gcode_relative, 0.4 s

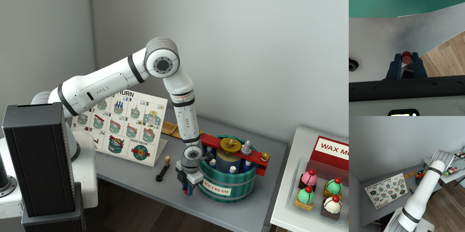R 6 -467 795, 0 0 -100, -92 -40 0, 21. Base. Camera -898 -158 1852, 78 -20 -59, -21 -98 6

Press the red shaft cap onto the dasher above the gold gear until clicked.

G91 G1 X5.4 Y-11.6 Z86.4 A0.0 B0.0 C0.0 S0.0
